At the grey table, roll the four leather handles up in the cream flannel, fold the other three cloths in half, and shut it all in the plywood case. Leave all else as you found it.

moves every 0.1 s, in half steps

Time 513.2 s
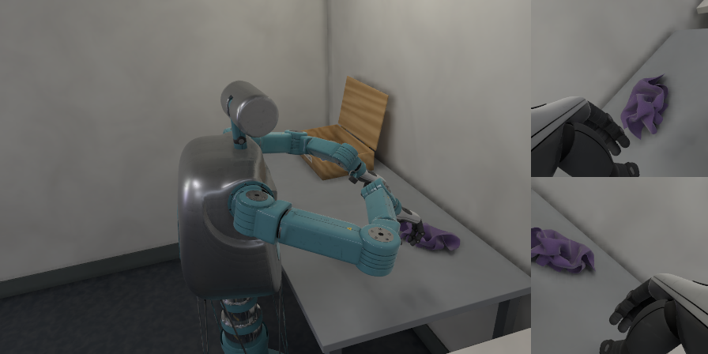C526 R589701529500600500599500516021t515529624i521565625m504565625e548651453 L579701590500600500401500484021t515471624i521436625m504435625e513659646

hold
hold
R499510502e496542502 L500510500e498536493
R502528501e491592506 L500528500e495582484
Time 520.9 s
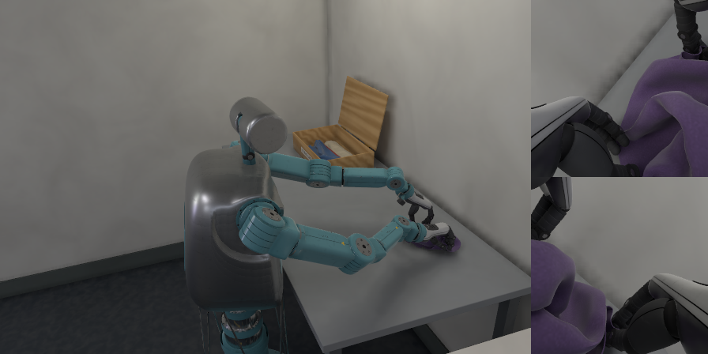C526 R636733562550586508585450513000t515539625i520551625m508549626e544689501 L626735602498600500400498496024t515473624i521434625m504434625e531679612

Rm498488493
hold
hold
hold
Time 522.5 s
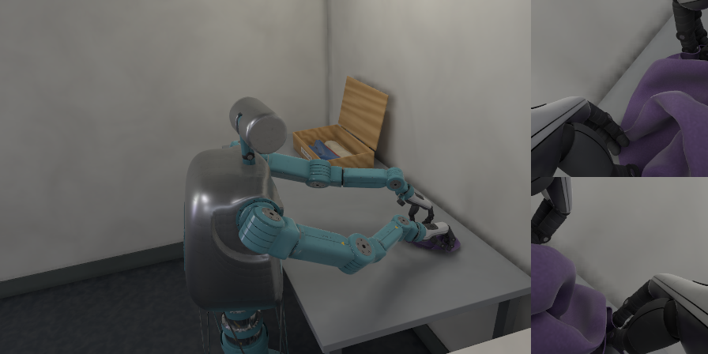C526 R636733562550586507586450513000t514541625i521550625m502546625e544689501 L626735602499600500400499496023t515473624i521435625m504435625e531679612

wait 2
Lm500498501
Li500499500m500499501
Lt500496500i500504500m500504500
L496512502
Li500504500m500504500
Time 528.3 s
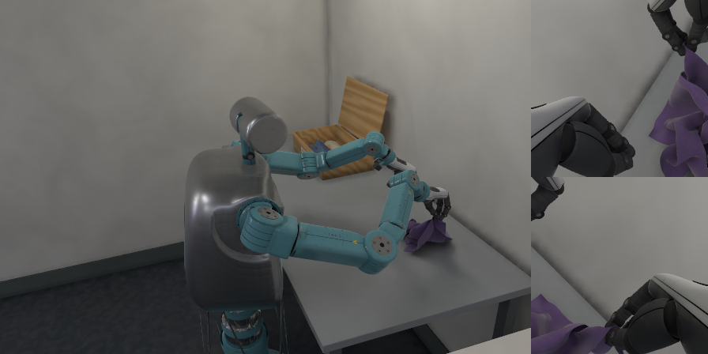C526 R622695555522597508592476532000t514541624i521550625m502546625e554674482 L609696600507600500401507510000t513459624i522451625m503450625e523680633

R474454491496494512500 L472456494498504499500t501496499i500499500
R474454491496494512500 L471456496498504499500t501496499m500501500
R474456491496496509500 L472456494500504500500
R482466491497498508500 L478464496500504500500t501497499
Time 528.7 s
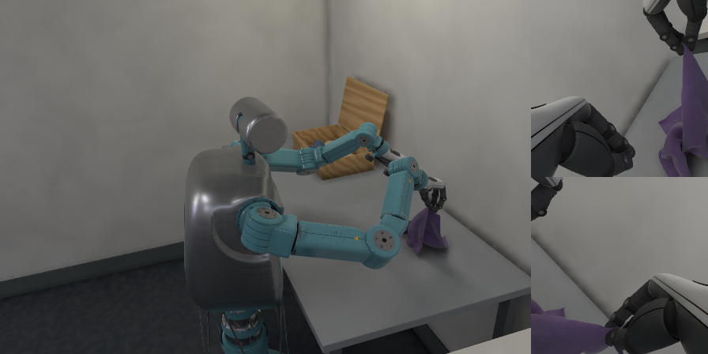C526 R616686553515599506592484535000t514542624i522550625m502546625e555669481 L603687599508600500401508513000t513459624i522452625m503450626e522677637

R486476495498498506500 L485478496
L494490498i501498500
R498496499 Lt501497499
Lm501501499
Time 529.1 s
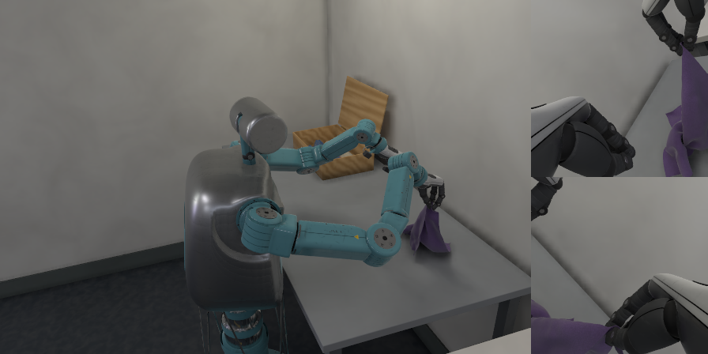C526 R615684552513599505592486536000t514542624i522550625m502546625e556668480 L601685599508600499401508513000t513459624i522452625m503450626e522676638

hold
hold
hold
hold
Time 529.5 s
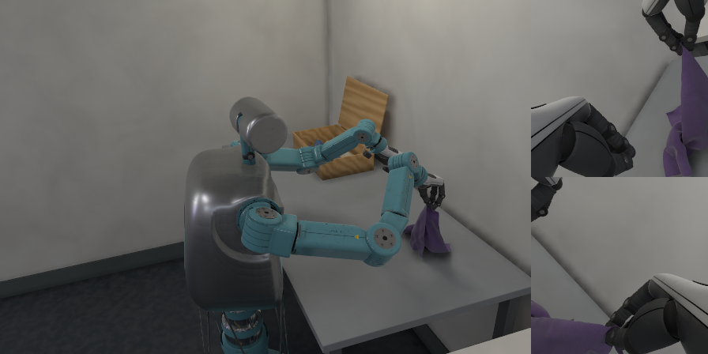C526 R615684552513599505592486536000t514542624i522550625m502546625e556668480 L601685599508600499401508513000t513459624i522452625m504450625e522676637

hold
hold
R505506486 L499506494500498500500i501497501
R509510472 L500514487502496501500t501505500i501490502m499494501
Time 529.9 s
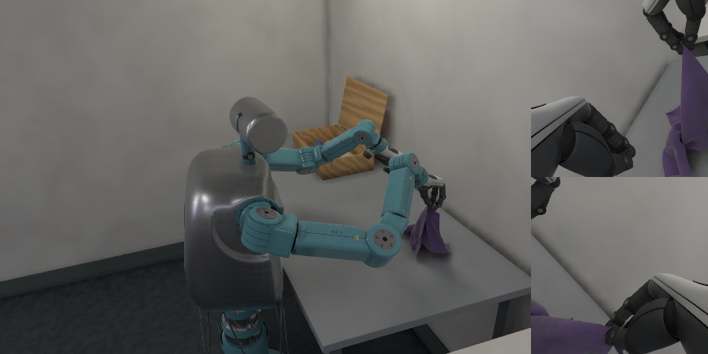C526 R616684550513599505592486536000t514542624i522550625m502546625e556668480 L601685598508600499401508513000t513459624i523451625m504450625e522676637

R512516457500502500500e498506463 L498520479500494503500t500517501i502480503m499483501
R514518448 L499524474500494503500t500524500i501475501m500479500
R515520444500502500500 L499526474500494503500t500519500i501478500m500485499
R515520444 L499526474500494503500i499487498m501490500
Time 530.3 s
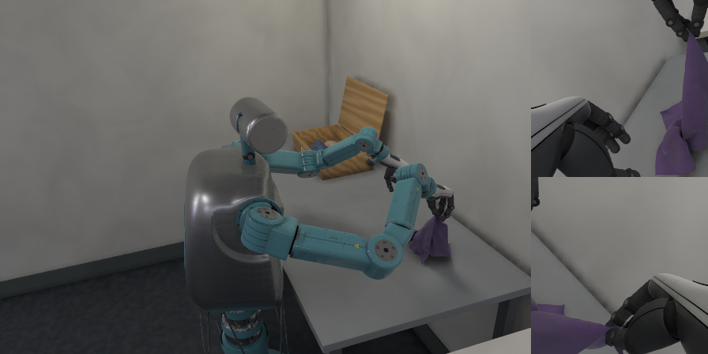C526 R619688540513599505593486535000t514542624i522550625m502546625e555670471 L601691593506600500401506508037t513481624i524427627m504430625e523678634

R514522445499502502500 L499526474500492503500t501503500i498494498m500495500
R512524447499504502500 L499526472500492503500i498499499
R511528448500504500500 L498528469500494503500
R513534450 L498526466500494503500
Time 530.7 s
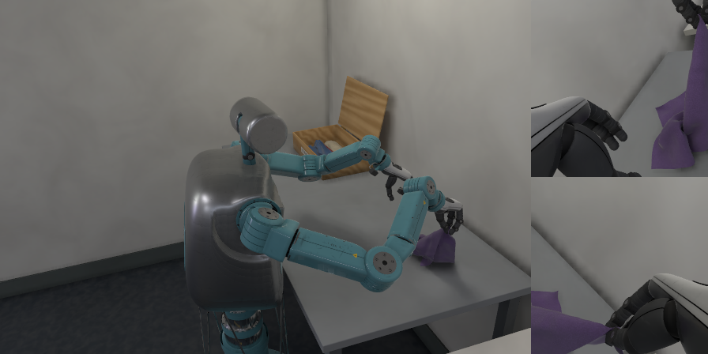C526 R621694528513599505593486533000t514542624i522550625m502546625e552673463 L601696587504600500400504503042t514482624i522425626m504426625e524681630

R510540453500502500500 L498526463499494502500t501499500
R508542456500504500500 L498526463499494502500i500501499
R506544459 L499526462500494503500
R504546461500502500500 L498528459500494503500
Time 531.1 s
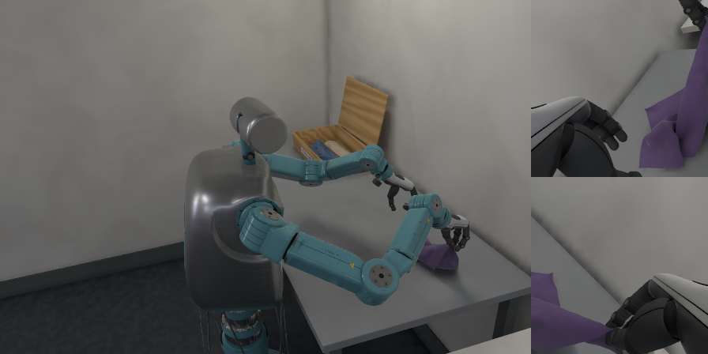C526 R623703519513599504594486531000t514542624i522550625m502546625e548677456 L600702579502600500400502498040t515481624i522426625m504426625e525683624

R504548461500504500500 L497528460499494502500
R505548464 L496526459499494502500
R505548464500502500500e482510474 L497524460502494501500
R505546464500502500500 L499524462502494501500
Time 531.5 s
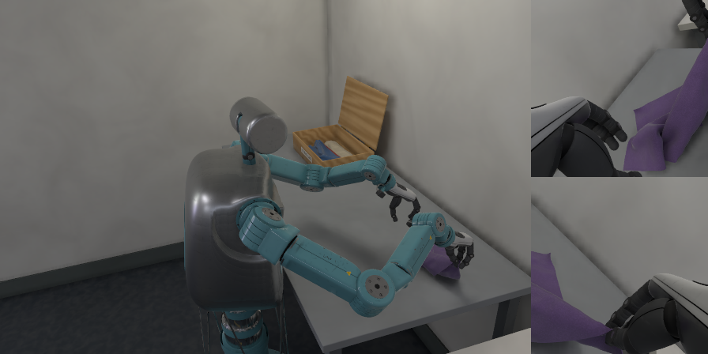C526 R624713511513599504595486529000t514542624i522550625m502546625e545681451 L600707570501600501400501494040t515481624i522426625m504426625e526686618

R503536470 L498520469
R502524481500502500500 L498514479499498502500
R502510491 L499508492
R500504497
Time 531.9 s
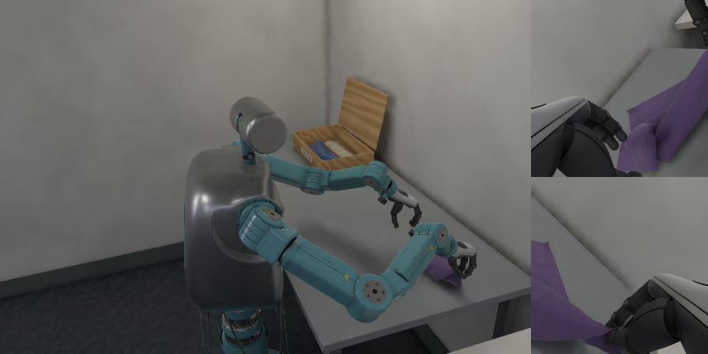C526 R624717507513599504595486528000t514542624i522550625m502546625e542682448 L599710566500600500400500492040t515481624i522426625m504426625e527687614

hold
R500500500
hold
R499500504 L498500503
R499500512 L497500510500498500500 B500498498
R499500522500498500500 L496500519 B501495496
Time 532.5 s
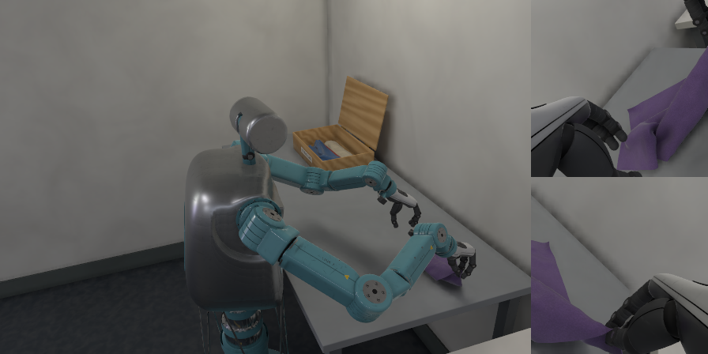C526 R624717508513599504595486528000t514542624i522550625m502546625e542683449 L599710567500600500400500492040t515481624i522426625m504426625e527687614

R498500529 L492498527500498500500 B501493493
R498500539500496500500 L490500537500496500500 B502490491
R496500549500496500500 L486500545500496500500e487502538 B502488490
R496500552500496500500 L487500548500496500500 B502487489
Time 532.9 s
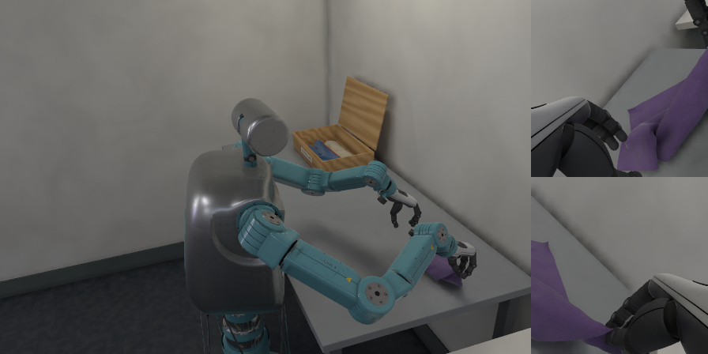C526 R624717508513599504595486528000t514542624i522550625m502546625e544683447 L599710566500600500400500492040t515481624i522426625m504426625e528688614

R495500556500494500500 L486500552500494500500 B502487488
R493500560500494500500 L484500555500494500500 B502486488
R493500560500496500500 L484500555502494501500 B502486488
R495500556500496500500 L486500552502496501500 B503486488
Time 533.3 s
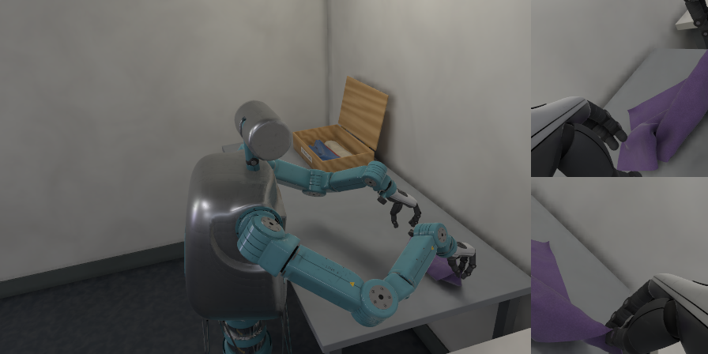C526 R624718507513599504595486528000t514542624i522550625m502546625e545684446 L599710566500600500400500492040t515481624i522426625m504426625e528689614

R496500552500494500500 L487500548500496500500 B502487489
R497500548 L488500543500496500500 B502489490
R496498539500496500500 L488500536500496500500 B502491492
R497498530 L493500530 B501493494
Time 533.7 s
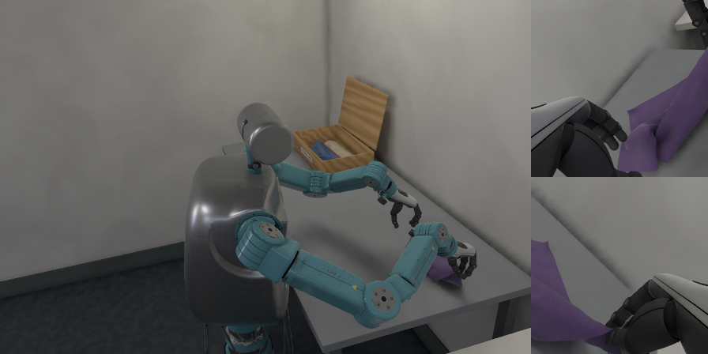C526 R624717507513599504595487528000t514542624i522550625m502546625e546684445 L599710566501600500400501492040t515481624i522426625m504426625e529690613

R500502520 L496502519 B500495496
R498500509 L496500509
hold
R500500503
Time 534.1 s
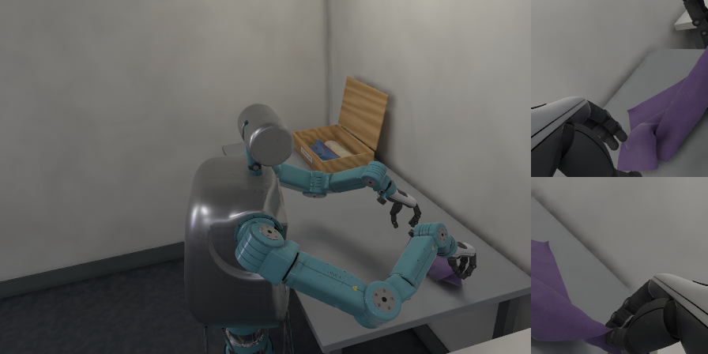C526 R624717507513599504595486528000t514542624i522550625m502546625e546684445 L599710566500600500400501493040t515481624i522426625m504426625e528691614

hold
hold
L500500500
L507502500500502500500
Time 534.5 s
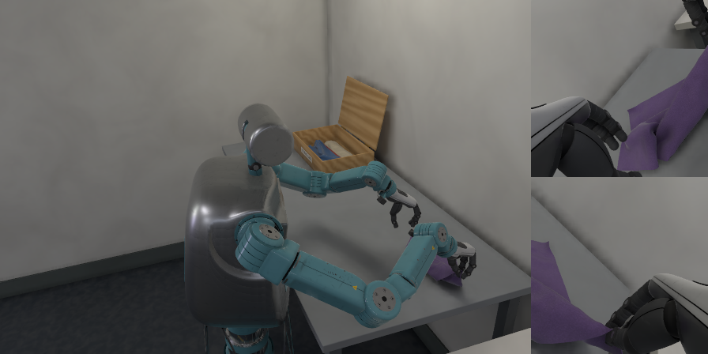C526 R624717508513599504595487528000t514542624i522550625m502546625e546684445 L599710566500600500400500493040t515481624i522426625m504426625e528691614

L522504497500504500500t501494500i499503500m500502500
L538506493500508500500t500499500i500501500
L550508490500512500500t500496500i500502500
L558510489500514500500t501487498i500509499m500505499
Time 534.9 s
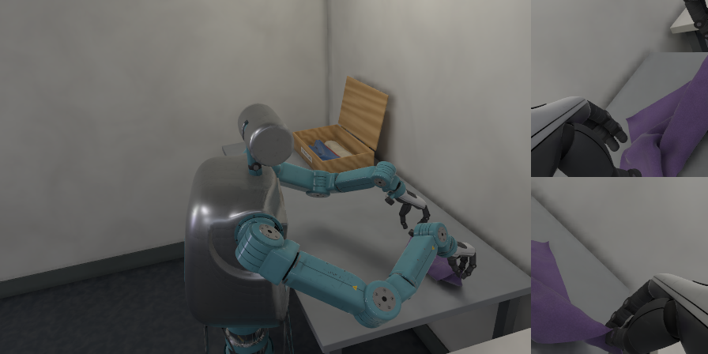C526 R624717508513599504595487528000t514542624i522550625m502546625e546684445 L608711565500600500400500500035t515478624i521428625m504428625e531689611

L560512490500516500500t500499500i500501500m500501500
L560514490500516500500m500499500
L560520490500514500500t499507501i500496501
L556528492500514500500
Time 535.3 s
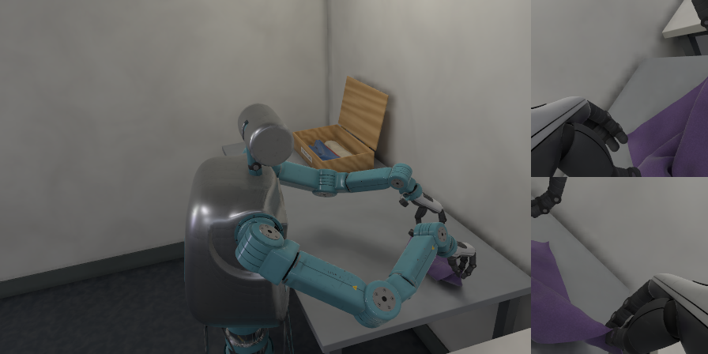C526 R624717508513599504595486528000t514542624i522550625m502546625e546684445 L621715563499600500401499511034t515477624i521428625m504428625e536685604

L552534494500516500500
L544536495500514500500
L531528496500510500500
L518516499
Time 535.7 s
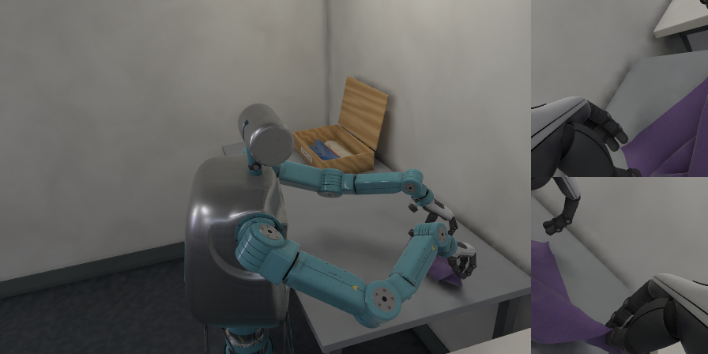C526 R624717508513599504595487528000t514542624i522550625m502546625e546684445 L629722562498600501402498519035t515478624i521428626m504428625e540681597

L508506499500502497500
hold
hold
hold
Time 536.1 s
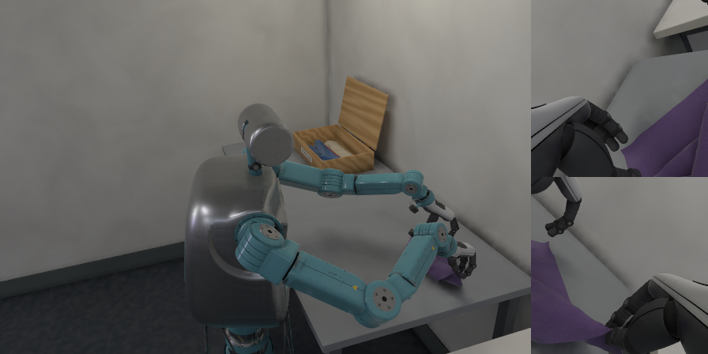C526 R624717508513599504595487528000t514542624i522550625m502546625e546684445 L629722562499600500402499520035t515478624i521428626m504428625e540681596

L504510498
L509520494
L512530491
L514534491
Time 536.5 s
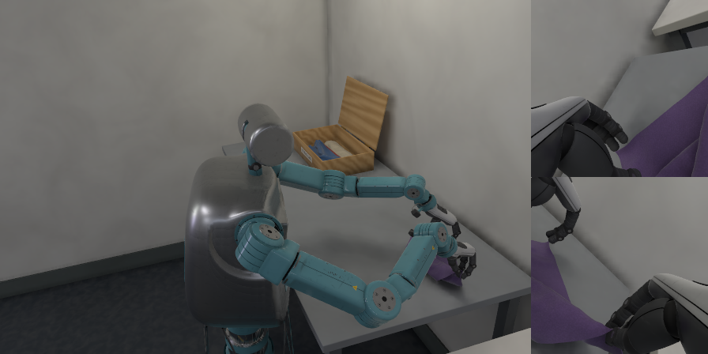C526 R624717508513599504595487528000t514542624i522550625m502546625e546684445 L631727561499600500402499520035t515478624i521428626m504428625e541681593

L513538492
L509538494500500500500
L504532498
L501520498
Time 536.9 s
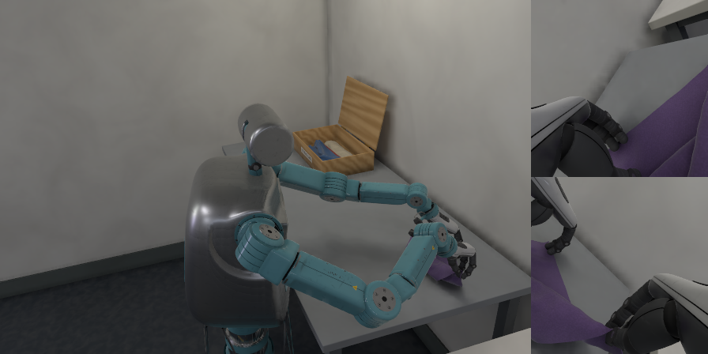C526 R624717508513599504595487528000t514542624i522550625m502546625e546684445 L633734560498600500402498520035t515478624i521428626m504428625e542681588

L500510500
hold
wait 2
L500502500
L500506500
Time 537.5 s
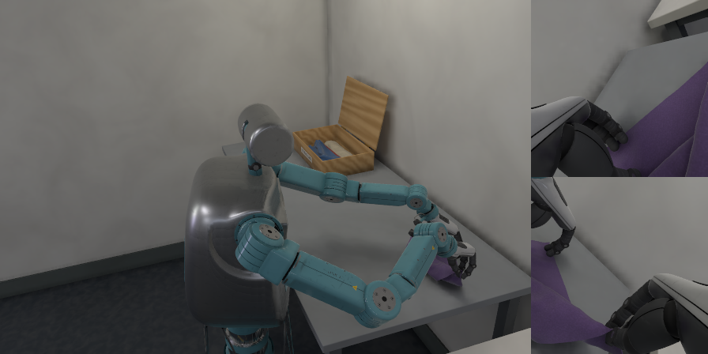C526 R624717508513599504595487528000t514542624i522550625m502546625e546684445 L633735560499600500402498520035t515478624i521428626m504428625e542682588

L500508500
L500508500
L497510500
L497510500i500499500
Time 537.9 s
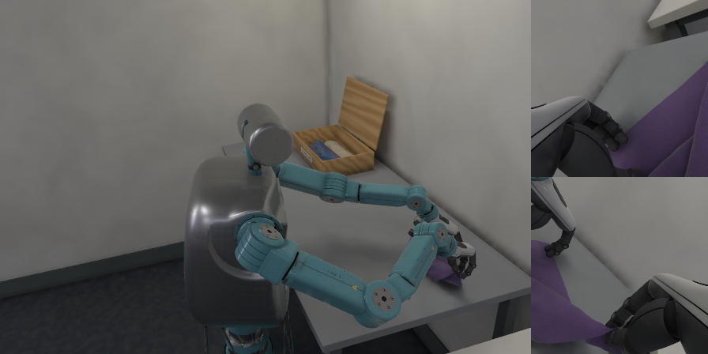C526 R624717508513599504595486528000t514542624i522550625m502546625e546684445 L633735560499600500402499520035t515478624i521429625m504428625e542682588

hold
hold
Lt500495500i500504500m500504500
hold
Lm500504500
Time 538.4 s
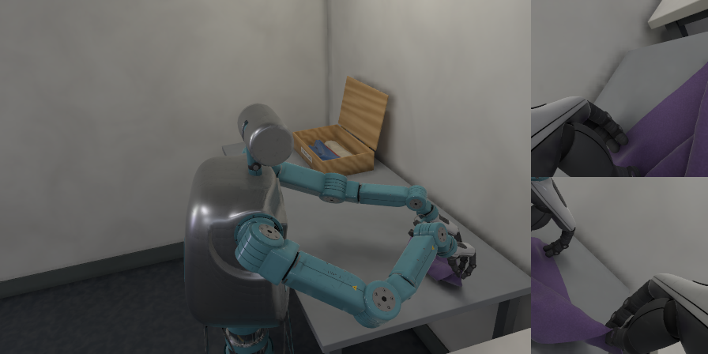C526 R624717508513599504595486528000t514542624i522550625m502546625e546684445 L633735559500600500402500520028t515474624i521432625m504431625e542682588

Lt500496500i500504500m500504500
Lt500496500i500504500m500504500
L499510502m500504500
Lt500496500i500504500m500504500
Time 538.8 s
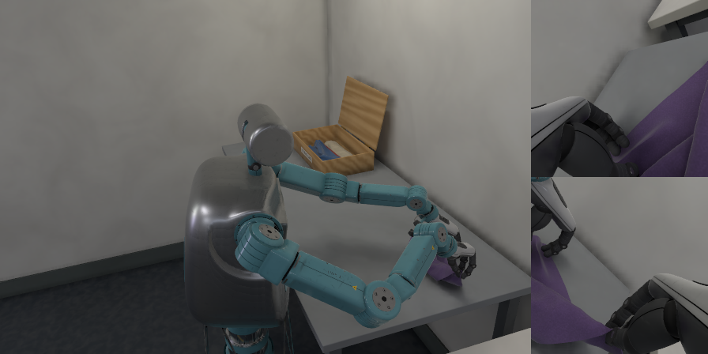C526 R624717508513599504595486528000t514542624i522550625m502546625e546684445 L633735559500600500402500520020t515471624i521436625m504436625e542682588

L496510502m500504500
Lt500496500i500503500m500504500
Lt500496500i500503500m500504500
Lt500496500i500503501m500504501
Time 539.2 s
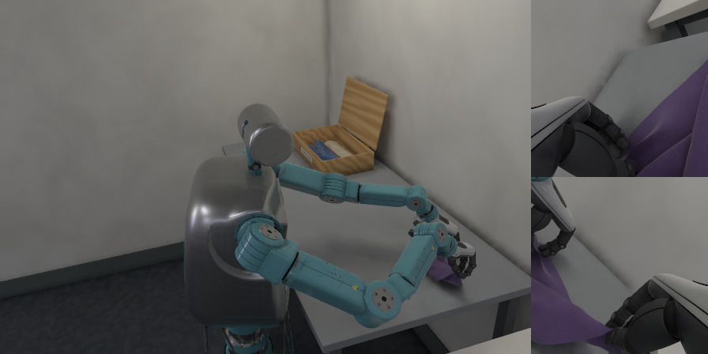C526 R624717508513599504595486528000t514542624i522550625m502546625e546684445 L633735559499600500402499520011t515466624i521440625m504441625e542682588

L499512502t500496500i500503501m500504501
Lt500496500i500504500m500504500
L496512502t500496500i500505500m500505500
Lt500496500i500505500m500505500
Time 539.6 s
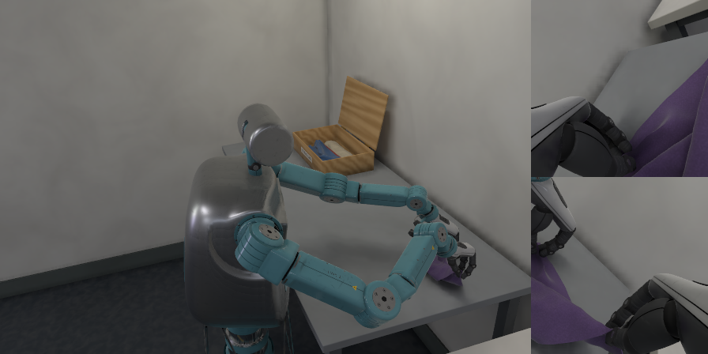C526 R624717508513599504595486528000t514542624i522550625m502546625e546684445 L633735559500600500402500520002t515462624i521445625m504446625e542682587

Lt500495500i500504500m500504500
Lt500495500i500505500m500505500
L498510503t500493500i500506500m500505500
Lt500497499i500507499m500503500
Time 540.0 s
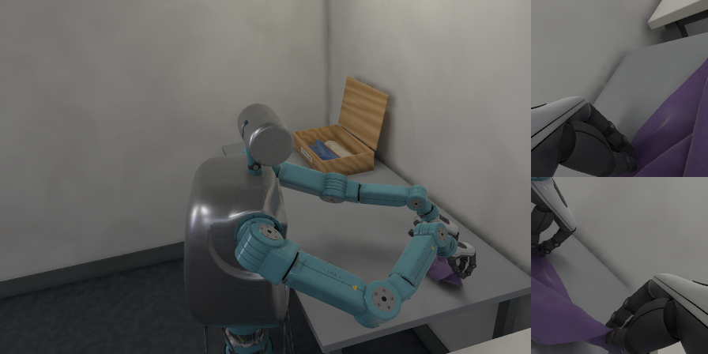C526 R624717508513599504595486528000t514542624i522550625m502546625e546684445 L633735559499600500402499520000t515463626i521448626m504450626e542682587

Lt501489496i500507497m501504498
Lt502477491i499514494m501508496
Lt503467486i498519491m501511494
Lt503465485i497520491
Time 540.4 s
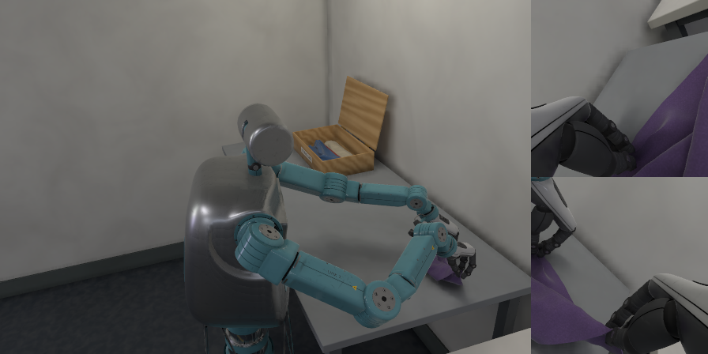C526 R624717508513599504595486528000t514542624i522550625m502546625e546684445 L633735559499600500402499520000t515461625i522449626m503451625e542681587

hold
Li497520490
Li498521490
L498512503
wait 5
L498510503
hold
hold
hold
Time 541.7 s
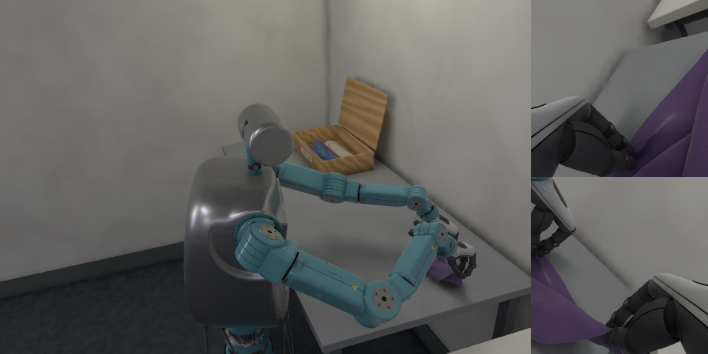C526 R624717508513599504595486528000t514542624i522550625m502546625e546684445 L633735559499600500402499520000t515460626i521449626m502451625e542682588

L498500503
L496488502500500503500
L495472504
R500498500499502502500 L493460502500498500500
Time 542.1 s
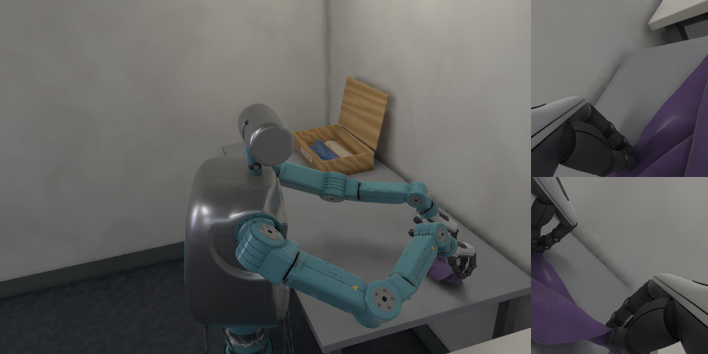C526 R624717508513599504595487528000t514542624i522550625m502546625e546684445 L632731560498600501402498520000t515460626i521449626m502451625e542681589

R501496498499504502500 L489458504
R501496498499504502500 L486458505500498500500
R501496498499504502500 L485458506498496499500
R500496500499504504500 L485460506
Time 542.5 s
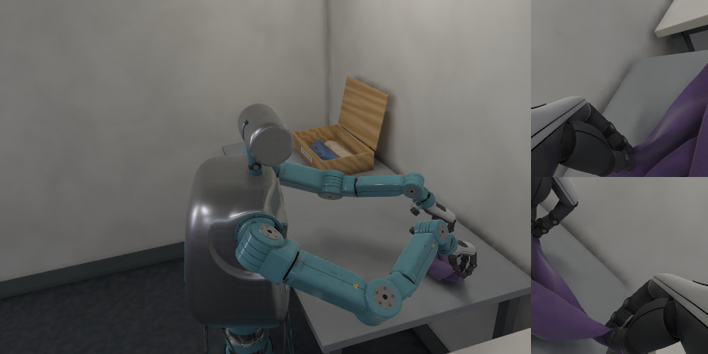C526 R624716507511599503596488525000t514542624i522550625m502546625e547684446 L629722561499600500402499517000t515460626i521449626m502451625e541682594

R500496500499504504500 L489470504500498500500
L495480504500498500500
R501500498 L497490500
hold
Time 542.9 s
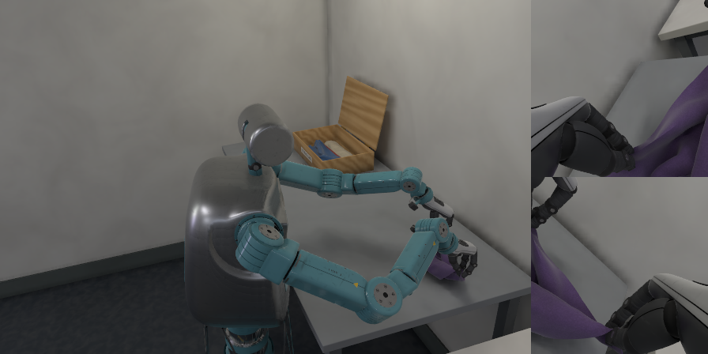C526 R624716507510599502597490524000t514542624i522550625m502546625e547683447 L628718561499600500401499516000t515460626i521449626m502451625e540682597

L500500500
hold
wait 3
L501500498
hold
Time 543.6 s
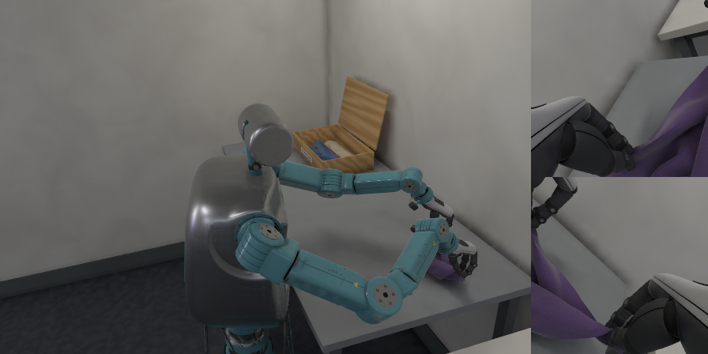C526 R624716507510599502597490524000t514542624i522550625m502546625e547683447 L628718561499600500401499516000t515460626i521449626m502451625e540682597

hold
hold
R497492500500502500500 L497490500
R497482500499504502500 L493480502501498498500
R497472500499506502500 L490470503
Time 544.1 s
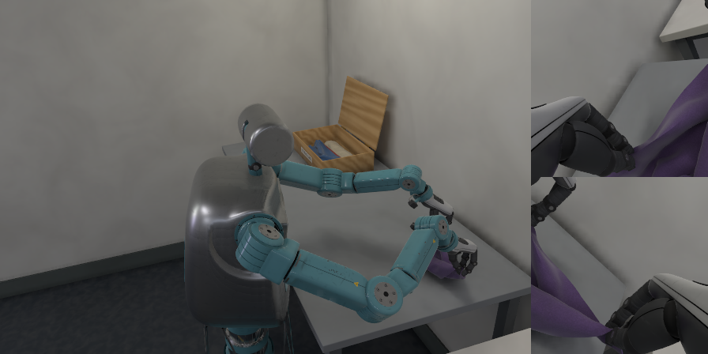C526 R624714507509600502597491522000t514542624i522550625m502546625e548682447 L627716561500600500401500516000t515460626i521449626m502451625e540681597

R495468504500506503500 L489466504498498499500
R495466504500508503500 L491462506498496499500
R495464504499508504500 L489462504500496497500
R496464502499506504500 L489460504
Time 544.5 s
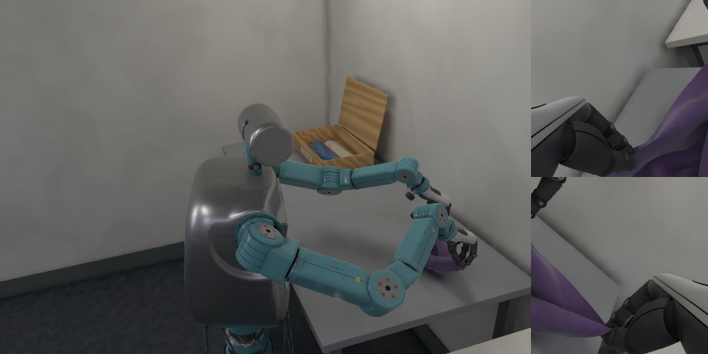C526 R623706508507600501598493517000t514542624i522551625m502546625e549679449 L625708562502600500401502514000t515460626i521449626m502451625e540681600

R496466502499506504500 L488462506501496498500
R496464502499508502500 L489462504
R494466501499508502500 L489462504498498499500
R494466501499506502500 L489460504498498499500
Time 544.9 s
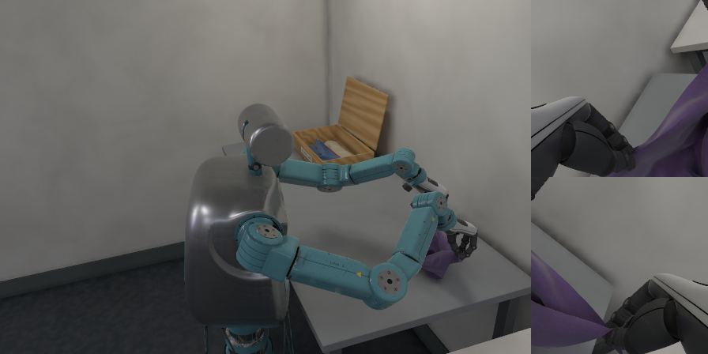C526 R622699508505600501599495511000t514542624i522551625m502546625e551676450 L623699563503600500401503512000t515460626i521449626m502451625e540679602

R492464501500504503500 L486462505500496500500
R492464501500502503500 L485462504500496500500
R490464500499502502500 L485464504e503484512
R489466502499502502500 L485464504500498500500
